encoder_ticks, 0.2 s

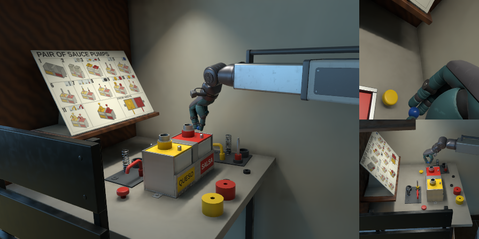R joints 26 90 193 -12 -55 14, 745 -362 130, -3 -6 -100, 80 -61 1, 9, tips 15 34 122, 24 59 122, 7 58 123, -8 30 70, -17 31 63. Torso joints 705. Base. Camera 385 603 388, 40 -89 -22, -91 -41 -3
2344,3077,193,1911,1426,2205,9,15,34,122,24,59,122,7,58,123,-8,30,70,-17,31,63,705,0,0,2048

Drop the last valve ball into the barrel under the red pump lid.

2306,3122,178,1910,1380,2241,0,16,41,120,23,55,121,7,54,122,-8,30,68,-17,31,64,705,0,0,2048
